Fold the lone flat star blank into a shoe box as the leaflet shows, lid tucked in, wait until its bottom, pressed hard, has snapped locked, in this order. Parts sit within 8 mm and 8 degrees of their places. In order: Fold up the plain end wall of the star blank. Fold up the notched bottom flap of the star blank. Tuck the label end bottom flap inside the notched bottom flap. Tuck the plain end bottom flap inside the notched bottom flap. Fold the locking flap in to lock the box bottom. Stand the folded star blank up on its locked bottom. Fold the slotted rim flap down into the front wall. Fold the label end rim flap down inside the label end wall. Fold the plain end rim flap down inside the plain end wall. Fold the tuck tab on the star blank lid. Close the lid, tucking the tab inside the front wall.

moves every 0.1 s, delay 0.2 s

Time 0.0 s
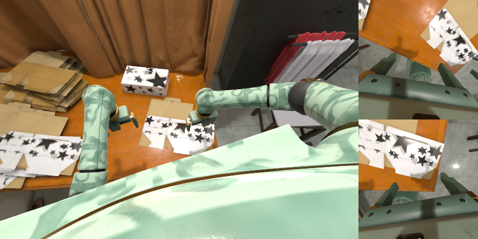C563 R522674328500600500595500531110e581582306 L439650312500600500595500532110e441605241 E481563

hold
E510490
E535466
E567435
E595409
E608397
E601403
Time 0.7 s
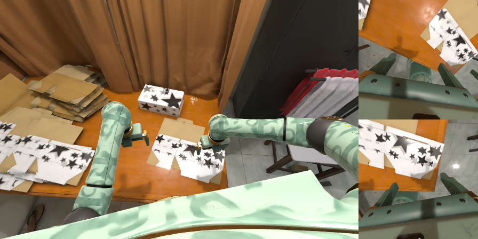C550 R544679316500600500600500508110e596587281 L460655319500600500600500509110e445610250 E495550

E576427
hold
hold
hold
hold
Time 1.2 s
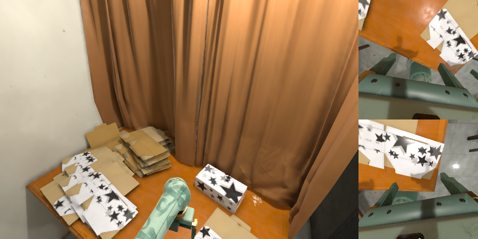C529 R574688288500600500595500470110e609596236 L497664323500600500596500471110e457619264 E517529

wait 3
E494507
E476529
E451558
E433581
E431584
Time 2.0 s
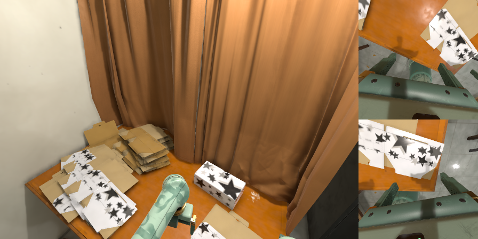C535 R568686295500600500598500478110e607593246 L489661323500600500598500479110e454616261 E512535

E447564
hold
hold
hold
hold
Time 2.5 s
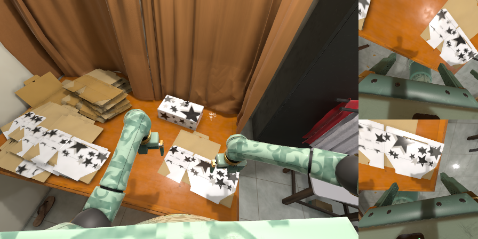C553 R548678315500600500600500504110e598586277 L463654321500600500600500505110e446609253 E497552

hold
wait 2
Le495500501
Le487500504
Le483500505
hold
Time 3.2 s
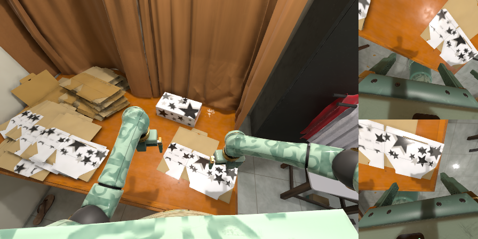C553 R547678315500600500600500504110e598586278 L463654321500600500600500505110e443609253 E497553

hold
L500499499
hold
hold
hold
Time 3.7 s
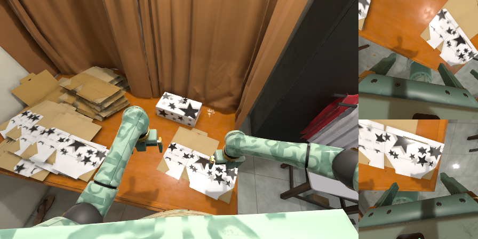C553 R547678315500600500600500504110e598586278 L463653321500600500600500505110e441609254 E497553

B500504494
B499512481
R499499499 B498521467
B499529454
B499536442
B498541435
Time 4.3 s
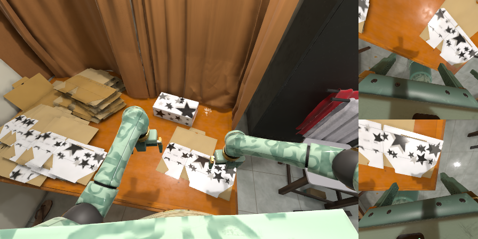C553 R547678315500600500600500504110e596585276 L463653321500600500600500505110e439609255 E497553

B499544430
B499545428
B499543431
B499539438
B498533448
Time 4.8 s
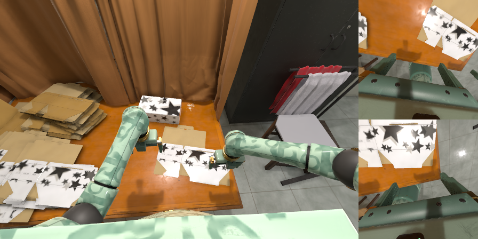C553 R547678315500600500600500504110e597585275 L463653321500600500600500505110e440609255 E497553

B498526460
B499517474
B500507489
hold
hold
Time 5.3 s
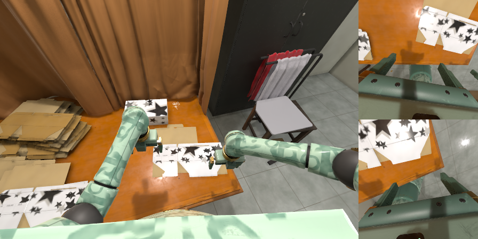C553 R548678315500600500600500504110e599586278 L463653321500600500600500505110e442609254 E497553

hold
hold
hold
hold
hold
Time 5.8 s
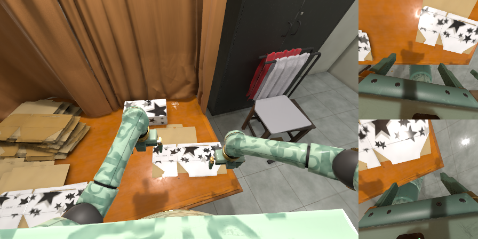C553 R547678315500600500600500504110e598585278 L463653321500600500600500505110e441609254 E497553

R501499501
R502493513501500499500
R508478541502501498500e494492513
R514456571502502497500e489485524
R517435586500502499500e484477532
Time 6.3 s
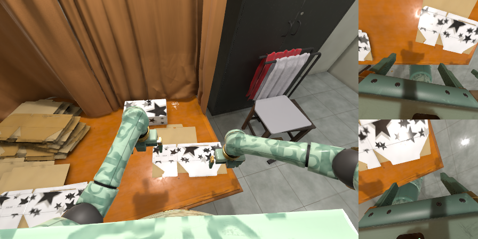C553 R548676320501600501600499504110e597584281 L463653321500600500600500505110e441609254 E497553

R514423583499500504500e483472533
R508423566499498508500e485471530
R502439542499498508500e488477521
R500466520500499505500e493488511
R500488506
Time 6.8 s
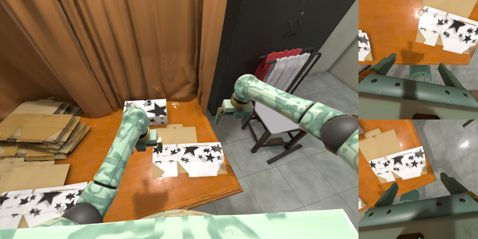C553 R555639359494600500600506504110e589570296 L463654321500600500600500505110e441609254 E497553

hold
R500500500
hold
L499499500
R500500499 L497495504502500500500
L493487512507499501500e485499505
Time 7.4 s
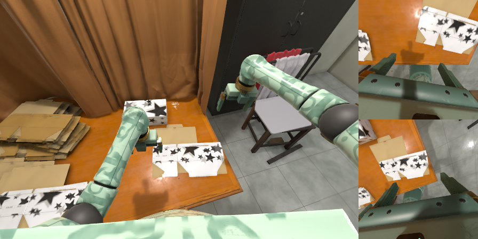C553 R555634363491600500600509504110e589569297 L463654321500600500600500505110e441609254 E497553

L488478519511498502500e471496510
L485470522514499503500e460493513
L484465519515500502500e453488514
L485464513515500501500e447483514
L487468503513501501500e444478512
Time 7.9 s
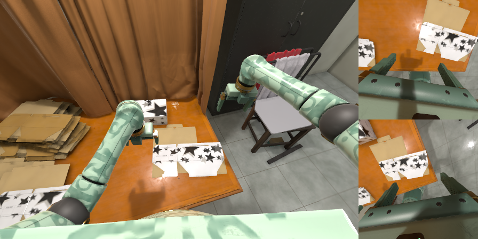C553 R555634363491600500600509504110e589569297 L458642330496598518600503507110e424606259 E497553

L487474493509502500500e445474509
L486481485505502500500e449471506
L486487479e456471503
L487492478499501499500e465475500
L490496482498500499500e475481498
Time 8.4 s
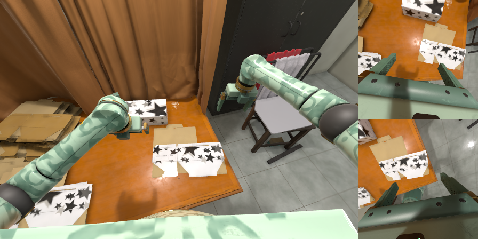C553 R555634363491600500600509504110e589569297 L449628326495593536600503505110e397592263 E497553

L494499488e486489499
hold
L500500499
hold
hold
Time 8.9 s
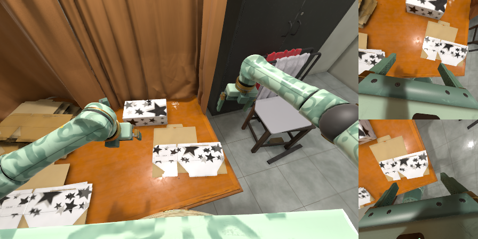C553 R555634363491600500600509504110e589569297 L446626321496594534600502505110e389586263 E497553

hold
R500502500 L500502500
R500506500e498507500 L500506500e500505500
R500510499e499513500 L500510499e499510501
R500514499e500517500 L500514499e499514502
R500518500e499520500 L500517500e499517501
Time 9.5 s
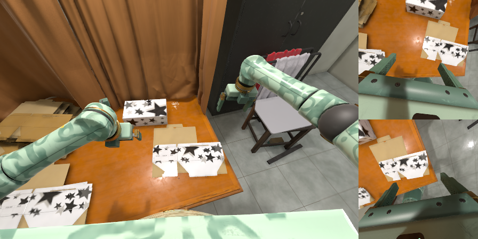C553 R555634363491600500600509504110e588571297 L446627321496594534600502505110e389587263 E497553

R500522500e498522500 L500521500e499519500
R500525499e498523500 L500525500e500520499
R500522499e499522500 L500523499e500520500
R500518500500500500500e500520501 L500518499e499519501
R501518500e501521501 L500518499e499520501
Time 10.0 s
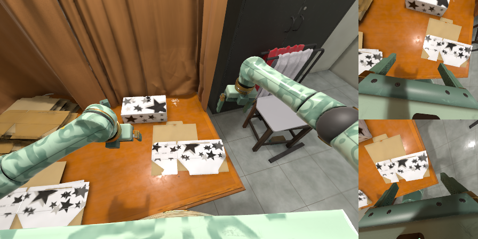C553 R555636362491600500600509504110e588573296 L446629321496594534600502505110e389587262 E497553

R501520500e500522500 L500521500e500521501
R500520500e500521500 L499520500e500520501
R500520499e500521501 L500520500e499519501
R500519499e501520500 L500519500e499519502
R500519499e501520501 L500518499e499520502
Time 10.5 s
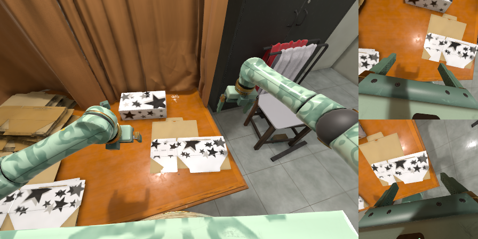C553 R555636361491600500600509504110e588573295 L446629320496594534600502505110e389587262 E497553

R500520500e501521501 L500519499e499521501
R500520500e501522501 L500520500e500521502
R500521500e501522501 L500521500e500521502
R500520500e501522501 L500520500e499520502
R500519499e502521501 L500519500e499520502
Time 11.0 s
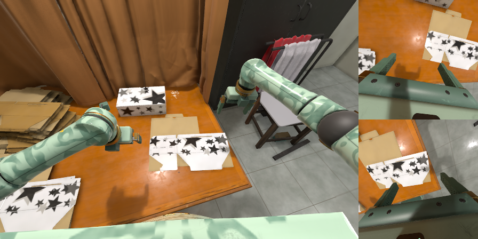C553 R555636360491600500600509504110e589574294 L447628318496594534600502505110e388587261 E497553

R500520499e502521501 L500520499e500521501
R500519500e501521501 L500520499e499520502
R500520500e501522501 L500520499e499520502
R500519499e502521501 L500519500e500520502
R500519499e502520501 L500519500499500500500e500520502
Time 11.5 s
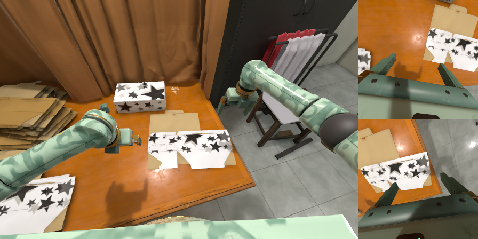C553 R555636359491600500600509504110e590574293 L447629317496594534600502505110e388587260 E497553

R500517499e502519502 L500517500e499519503
R500518500e503520502 L500518499e499519502
R500519500e502521502 L500520499e499520502
R500519500e502521502 L500519500e499520502
R500518499e503520502 L500518500e499520502
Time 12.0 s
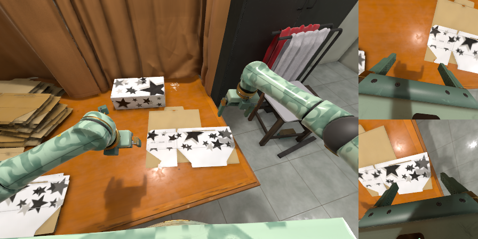C553 R555636356491600500600509504110e592575291 L447628314496594533600502505110e388587259 E497553

R500518499e503519502 L500518500e498520502
R500519500e503520502 L500519500e498519502
R500517500e504519503 L500517500e498519503
R500512500e506517503 L500513500e498518505
R500508500e505513502 L500508499501500500500e498513504
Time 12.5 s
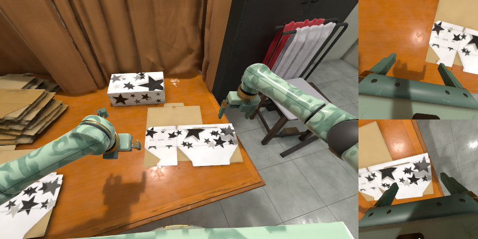C553 R555636353491600500600509504110e594575289 L447628312496594533600502505110e387587258 E497553

Re502506501 L500504499e499506502
hold
hold
hold
hold
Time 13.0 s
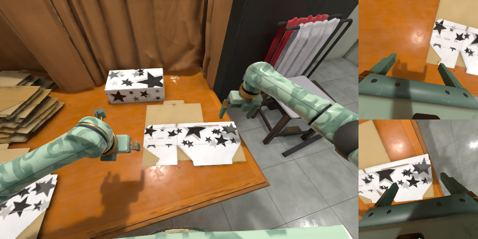C553 R555633352491600500600509504110e595573288 L447626310496594534600502505110e387586257 E497553

hold
R499510499 L500509500504500501500
R498522499 L501519500508500501500
R498531499 L501528501512500501500
R498536499 L501533502515500502500
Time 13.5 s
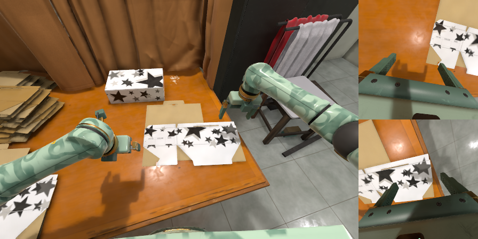C553 R555637352491600499600509504110e594575288 L447629310495593538600503506110e387588254 E497553

R497539499 L501536501516501502500
R497538499 L502536500517501502500
R498526499 L502536501517501502500
R499514500 L502534500515501502500e507510489
R500507500 L501524499510501501500
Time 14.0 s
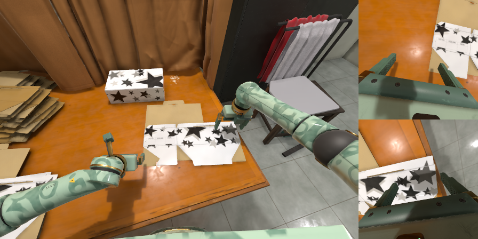C553 R554656351491600499600509504110e586582287 L448647311492579561600505506110e389594244 E497553

R500505499 L501514499
L500510499
R500501500 L500507499
L499507499
hold
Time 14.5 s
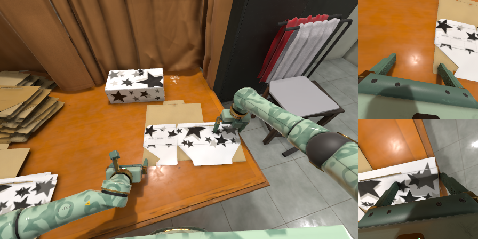C553 R553659351491600500599509504110e585583287 L448657312493570571600504506110e391596242 E497553

hold
hold
R497500501 L498505499
R495498502 L498504499
R493498501
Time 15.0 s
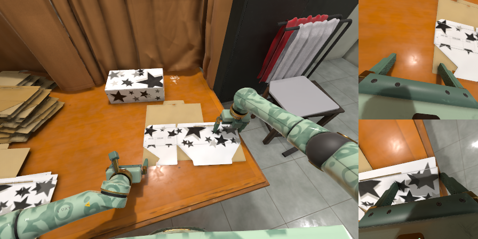C553 R553659351491600500599509504110e585583287 L449657311494570571600503506110e391596242 E497553

R494497500
R496496500
R496495500
R496493499
R496490499
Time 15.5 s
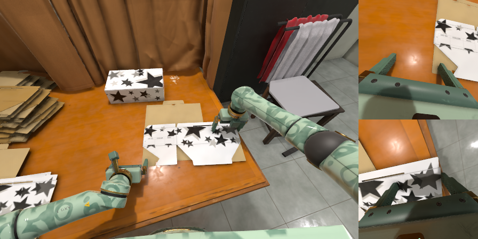C553 R551657352492600500600508504110e584582288 L448657311494570571600503506110e390596242 E497553

R496485499500500502500
R495481500500500504500
R494477500499500506500
R492474499499500505500
R487471499500500504500
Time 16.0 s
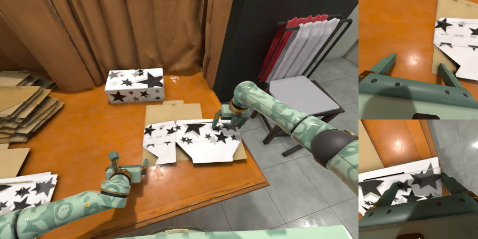C553 R550648352486599500599514505110e588580288 L449657311494570571600503506110e391596242 E497553

R483469499500500503500
R478468499
R473469499499500502500
R468472498
R466475498
